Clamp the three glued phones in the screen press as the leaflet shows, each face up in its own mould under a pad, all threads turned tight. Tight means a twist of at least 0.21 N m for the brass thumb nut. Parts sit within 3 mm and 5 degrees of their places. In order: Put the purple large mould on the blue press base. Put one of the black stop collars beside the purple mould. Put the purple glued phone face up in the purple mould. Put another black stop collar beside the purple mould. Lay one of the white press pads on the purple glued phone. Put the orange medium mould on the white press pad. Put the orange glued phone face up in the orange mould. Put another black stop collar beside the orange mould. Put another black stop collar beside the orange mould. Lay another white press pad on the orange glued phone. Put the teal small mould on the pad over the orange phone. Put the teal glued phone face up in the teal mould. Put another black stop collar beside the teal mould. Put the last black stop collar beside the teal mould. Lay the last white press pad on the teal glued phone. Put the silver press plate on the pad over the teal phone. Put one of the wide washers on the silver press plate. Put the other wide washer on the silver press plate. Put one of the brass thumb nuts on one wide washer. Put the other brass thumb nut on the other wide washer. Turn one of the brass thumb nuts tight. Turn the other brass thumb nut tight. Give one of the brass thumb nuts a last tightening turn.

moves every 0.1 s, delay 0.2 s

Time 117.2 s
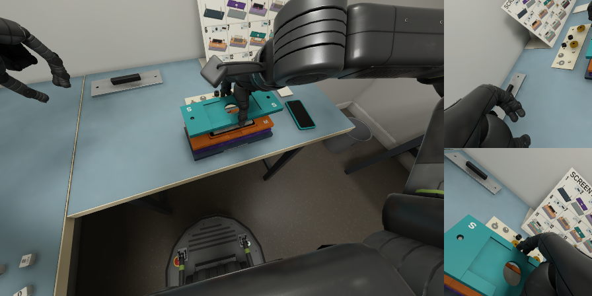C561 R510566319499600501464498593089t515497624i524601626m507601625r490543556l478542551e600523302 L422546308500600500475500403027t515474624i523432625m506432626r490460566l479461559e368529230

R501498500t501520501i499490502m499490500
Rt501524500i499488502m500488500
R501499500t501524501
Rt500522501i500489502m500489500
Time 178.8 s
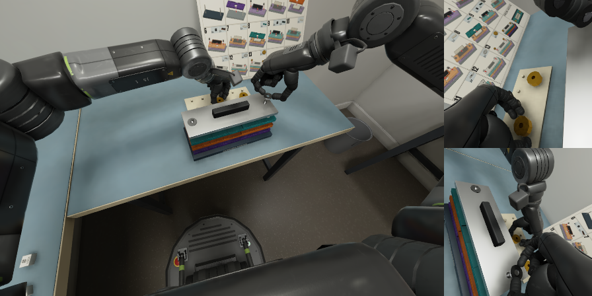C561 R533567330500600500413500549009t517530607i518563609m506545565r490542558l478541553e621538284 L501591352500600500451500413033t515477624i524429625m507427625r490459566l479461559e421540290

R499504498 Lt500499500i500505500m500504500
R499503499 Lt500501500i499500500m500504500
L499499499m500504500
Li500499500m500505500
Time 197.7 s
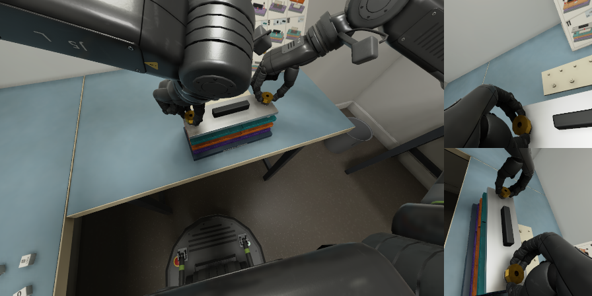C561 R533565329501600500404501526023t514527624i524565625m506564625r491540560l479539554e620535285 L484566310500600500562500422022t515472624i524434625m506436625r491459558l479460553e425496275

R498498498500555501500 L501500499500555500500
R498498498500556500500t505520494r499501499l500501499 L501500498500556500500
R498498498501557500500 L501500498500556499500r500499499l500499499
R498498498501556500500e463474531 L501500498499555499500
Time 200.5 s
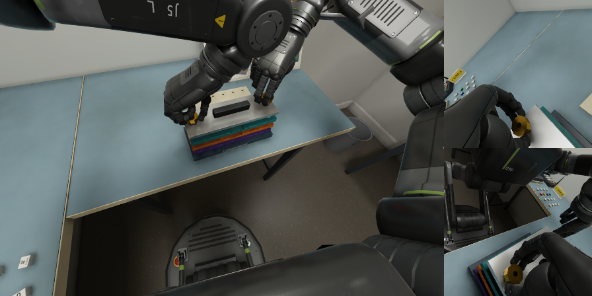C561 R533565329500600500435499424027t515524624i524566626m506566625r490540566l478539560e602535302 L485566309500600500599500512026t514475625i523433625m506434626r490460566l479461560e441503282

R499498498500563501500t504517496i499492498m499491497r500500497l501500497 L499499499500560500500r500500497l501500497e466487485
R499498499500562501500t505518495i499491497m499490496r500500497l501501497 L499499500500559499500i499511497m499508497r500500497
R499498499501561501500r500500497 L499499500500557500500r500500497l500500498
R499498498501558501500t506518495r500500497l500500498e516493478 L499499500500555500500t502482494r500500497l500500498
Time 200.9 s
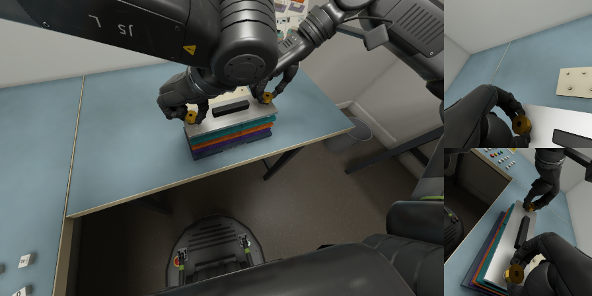C561 R533565329501600500401501484023t513527624i524565625m506565625r490540563l479539557e615535291 L484566310500600500585500447023t515472624i524433625m507435625r490460563l479461556e433495277

R499498498501557501500r500500497l500500498 L500499499500553500500
R498498498500555501500 L500499499500552499500t502481494r500499497l500499498e449521488
R498497498501555500500 L500499499500552499500
R498497498501556500500r500501498l500501499e482479517 L500499499500553499500
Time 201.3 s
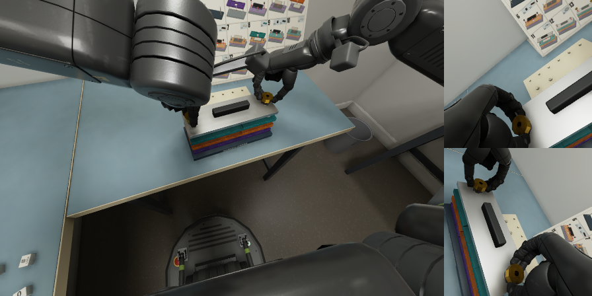C561 R533566329501600500417501555023t513527624i524566625m506564625r490540560l479539554e622533283 L484566310500600500529500404023t515472624i524434625m506435625r490460559l479461554e415498273

R498497498501557500500 L500499498500554500500r499499499l500499499
R498497498501557501500t503509498i499495499m500495498r500500499 L501499498500554500500t501490498i499505499m500504499e468532492
R498497498501555500500t499500500i500499500m500499500r500499501l500499501 L501499498500553499500t501500500i500501500m500501500r500500501l500500501
R498497498501549500500t500499500i500501500m500501500 L501499498500547499500t500501500i500499500m500499500r501501501l500501501
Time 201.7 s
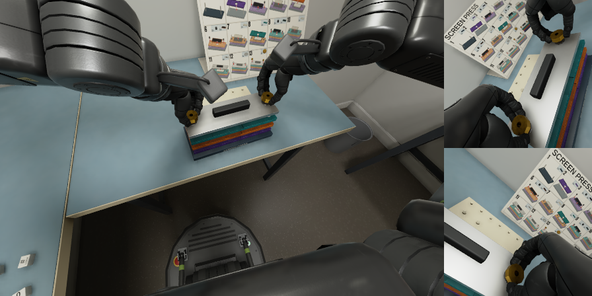C561 R533565329500600499473501596023t514527624i524566625m506564625r491540557l479540552e617526287 L484565310500600500463500407022t515472624i524434625m506435625r490459557l479459552e398509268

R498498499501533499500t501498500i500502500m500501500 L500499498500532499500t500501500i500498500m500498500
Rt501498500i500502500m500501500 Lt500501500i500497500m500498500e497515504
Rt501498500i500503500m500502499 Lt500502500i500497500m500497500
Rt501497500m500502499 Lt500503500i500497500m500497500
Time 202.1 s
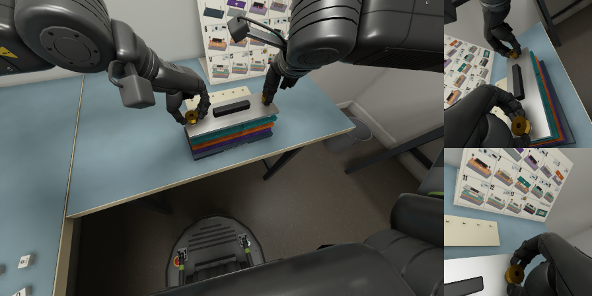C561 R533565329500600500533500594027t512525624i524567625m506567626r491539558l478539553e604519297 L485565310500600500418500443027t515475624i524432625m505433625r491459558l478460553e392519267

Rt500498500 Li500499500m500497500
R499499499t501499500i500501500m500503500r500500503l501500502
Ri500501500l500500503 Lr499500503l501501502
Rr500500503 L500500500m501500500r499500504l501501504
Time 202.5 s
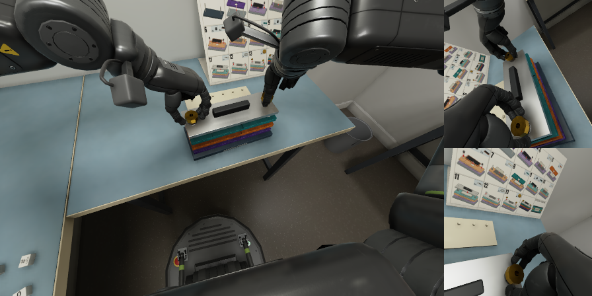C561 R533565329501600500536500593032t514522624i524570625m506569625r491539558l478539553e602519298 L485565310500600500416500446032t514477624i524429625m505430625r491460558l478460553e391521268

Rr500500502 Li500499500m501500500r500501504l500501503
Ri499501500m501500500r500500502l500500502 L500500499r500500502
Rr500500502 Lr500500502l500500502
Rr500500502 Lr500500502
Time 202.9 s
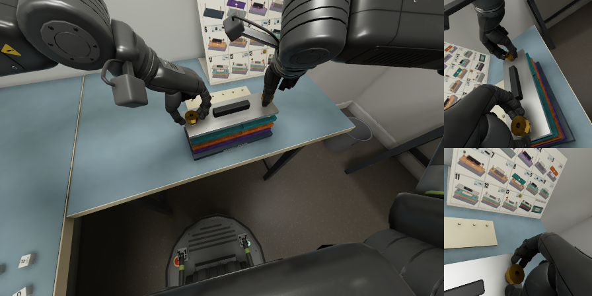C561 R533565329501600500536500593034t514522624i524571625m506571625r491539562l478539556e602519298 L485566310500600500416500446033t514477624i524429625m506429625r490460562l479461556e391521268

Rl501500502 Lr500500502
R500499499500489500500r499500502 L500499499500489500500r500500502l501500502
R500499499500472500500r499501501e524509484 L499499499500471500500
R501499499500457500500r500501501l500500501 L500499499500456500500l500500501
R501498498500449501500r500501501 L501498499501448501500
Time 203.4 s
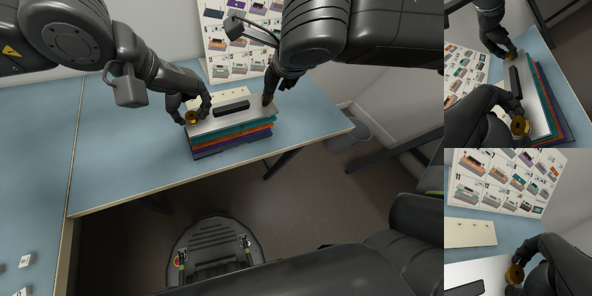C561 R533565329501600500533500595034t514522624i523572625m507571625r490539565l479539559e603519298 L485566310500600500418500443034t514478624i524428625m506429625r490460565l479461558e391521268

R501499499500445500500 L501499500500445501500
R500499500500444500500 L500499501501444500500
R500499500500444500500e521518479 L499499501501444500500e548470514
R500499499500445501500 L499499499501445500500
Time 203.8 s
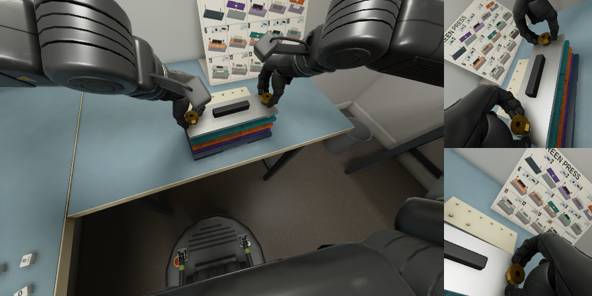C561 R533566329501600499473501596034t514522624i523572625m507571625r490540566l479539560e616527289 L484566310500600500465499406034t514478624i524428625m506429625r490460566l478461559e399509269

R500498499500446501500 L500498498500445500500
R500498500500445501500 L500498498500444500500e554483512
R499499500500441501500e488514519 L499499499500441500500
R499499500500438501500 L499499499500439500500
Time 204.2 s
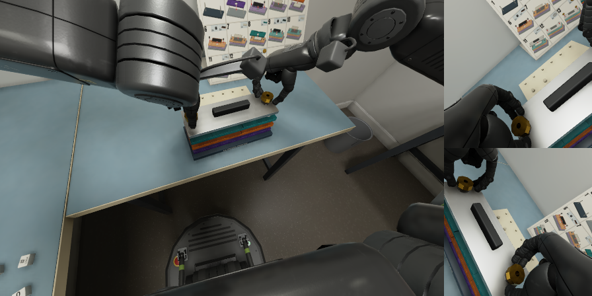C561 R533565329501600499417501555034t514522624i523572625m507571625r490540566l479539560e622532283 L484566310500600500535500406034t514478624i524428625m506429625r490460566l478461559e416499274

R499500499500437500500 L499500499499438500500e547497508
R498499499501437500500t501504500i500496500m500496500 L500499499500437500500t501495500i500505500m500505500e537511514
R498498498501436500500 L500498498500437500500e524527521
R499499498500445500500i500495500m500495500 L500499498500446500500t500495500i500505500m500505500
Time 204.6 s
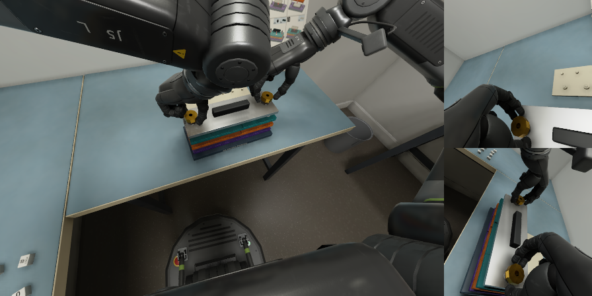C561 R533565329500600499402500483034t514522624i523572625m507571625r490540566l479539560e615536292 L484566310500600500590500457034t514478624i524428625m506429625r490460566l478461559e434496278

R499498499500466500500t500498500i500495500m500495500 L498499499500467501500t500501500i500505500m500501500
R499499498500494500500i500495500m500495500 L499499499500495501500t501495499i500502499m500503499
R501499498501524499500t500505499i500498499m500499499 L500499497500527500500t502487497i499505499m500506498r500499498l501499498e494494496
R501499499501544499500t501514497i499495498m499496498r500500497l500500498 L500499498500550499500m500506498r500500497e487482488
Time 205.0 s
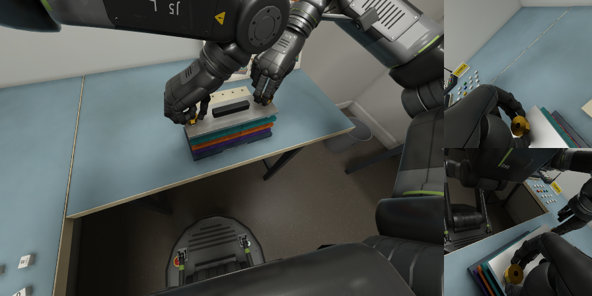C561 R533565329499600500435499424027t515524624i523567626m507566625r490540566l479539560e602537302 L484566310500600500597500524026t514475625i524434626m506433626r490460566l478461559e441504283

R501499499500555499500t502520495i499492497m499493496l501500497 L499499498500561499500t500488497i499505499l501500497
R499498499500557500500i499491497m499491496r500500497e535497467 L499499499500563500500t498487496i499507498m500507497r500500497l500500498e468487487
R499498499500558501500i499490497m500490496r500500497l501501497 L499499499500564500500t498485495i499508497m500508497r500500497l500500498
R499498499501557501500t504517496r500500497 L499499499500564500500t499483495r500500497l500500498
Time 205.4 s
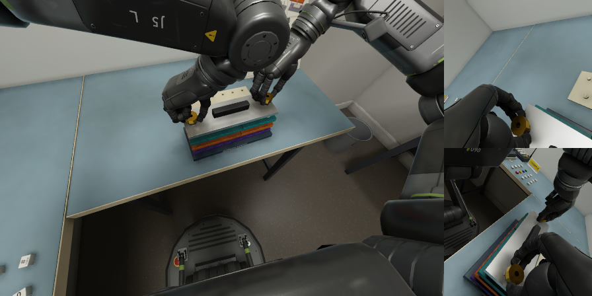C561 R533566329501600500410501457024t514527624i523566625m506566625r490540564l479539558e610537296 L484566310500600500597500476024t517473624i523434626m506434625r490460563l479460557e437499280

R499498499501557501500m500491497r500500497l500500498 L499499499500563499500t499481495m499509497r500500497l501499498
R499498499501557500500r500500497l500500498e513492482 L498499499500563499500l500499498e441518486
R499498498501556500500 L498499499500563499500r500499497l500499498
R498498498501556501500t504517495r500501497l500501498 L498499499501563499500
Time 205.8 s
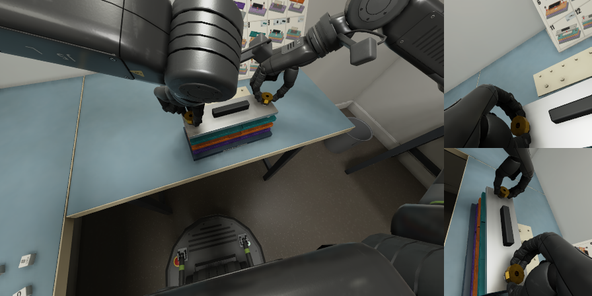C561 R533566329501600500404501528023t513527624i524565625m506565624r490540561l479540555e620536286 L484566310500600499549500413023t516473624i523435625m506434625r491460560l479460554e420500277

R498498499501555501500 L498499499500561499500t499482494i499508498r499499498l500499498e447534483
R498498499501552501500 L498499500500558499500
R498498499501549500500t505517495i498490497r500501499l500501498e476480523 L499499500500555499500
R498498499501547500500t505516496 L499499500501552498500t498483495m500508497r500499500
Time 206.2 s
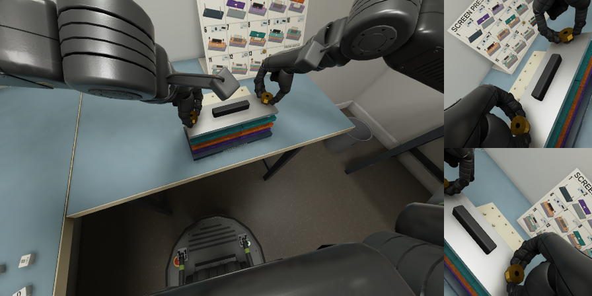C561 R533566329500600499452501588023t514527624i524565625m506565625r490541557l479541552e618530287 L485566310499600499463499407022t516472624i523435625m506434625r490459557l478459552e396513269

R498497499501535500500t502508498i499495499m500496499l500500499 L499499500501538498500t499492498i500503499m500504499e488531502
R498498499501515500500t499500500i501500500m500501500r500499501l500499501e490491508 L499499500500517498500t501500500i500499500m500499500r500501500
R499498499501491500500t500499500i500501500 L499499500500491500500t500501500r500501500
R499497498500472500500t501499500i500502500m500502500 L499498500500469500500t500501500i500498500m500498500
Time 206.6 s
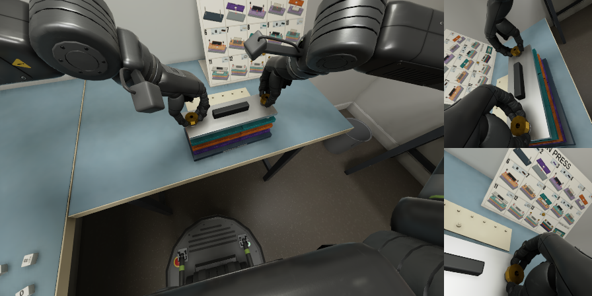C560 R533566330501600499499501600023t514527624i524566625m506565625r490542557l478541551e611526294 L485567310500600500420500440023t516473624i523435625m506434625r490458556l478458551e391522269

R500498498500459500500t501499500i500502500m500502500 L500499499500454500500t499501500i500498500m500498500
R500499498500453500500t500498500i500503500m500503500 L500499499500446500500t500503500i500497500m500497500
R500499499501449500500i500502500 L500499499500442500500i499497500m500497500
R500499499500447501500t500498500m500502500r500500501l501500502 L500499500501440500500r500500501l500501501e549465516
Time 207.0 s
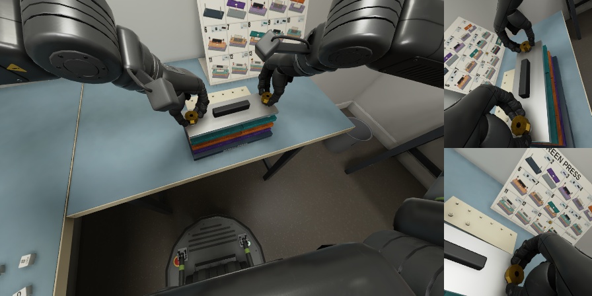C561 R533565329501600499474501597028t514525624i524568625m506569625r491541558l478541552e616528289 L484566310500600500440500420028t516475624i524432625m506432625r490459557l478458551e393518269

R500499500500446501500t501499500i500501500r500500504l501499504 L500499500501438500500i500499500r500500502l500501504
R500499500500446501500t501499500i500501500m500501500r500499504l500499503e500506502 L499498500500438501500t499501500r500501506l500501503
R499499499501445500500i500501500r500500506 L499498499500437500500i501499500r500501504l501501505
R498498499501445500500i500501500l500500502 L499499498500438501500r500500503l501501504e557485512
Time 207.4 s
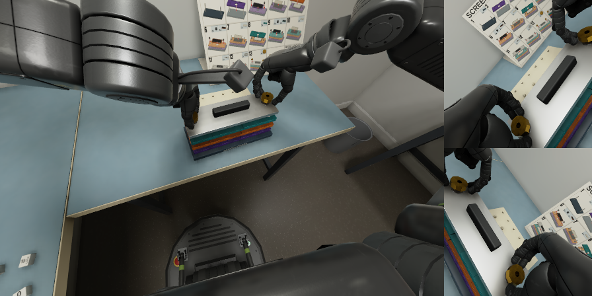C561 R533565329500600499420501560032t514523624i524570625m506571625r491540559l479540554e622534284 L484566310500600500510500400033t516477624i523429625m506429625r490459557l478459553e409505274

R498499499500445500500 L499500498500439501500r500500502l501501504e556483505
R499499499500445500500r499500502 L500499498500439500500r500500502l500500502e553482499
R500499498500445500500t501503500i500497500m500497500l501500503 L500498499500438500500t500497500i500503500m501503500r500500504l500500502e541497505
R499499498501445500500t501504500i500496500m500495500 L500498498500438500500t500495500i500504500m501505500e524524519
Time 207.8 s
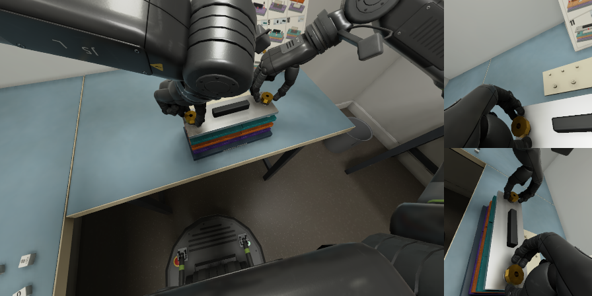C561 R533565329500600500400500494034t514523624i524571625m506571625r491540565l478539557e617535290 L484566310500600500578500438034t515478624i524428625m506429625r490460562l479461558e429499278

R499499499500450500500i500496500 L499499499500444500500i500504500m500505500
R498499500500467500500t500499500i500496500m500495500 L499500499500464500500t500496500i500504500m500505500
Ri500496500m500495500 L499499499500484500500t500501500i500504500m500500499
R500498497501497499500i500501500m500495500 Li500504500m500500499
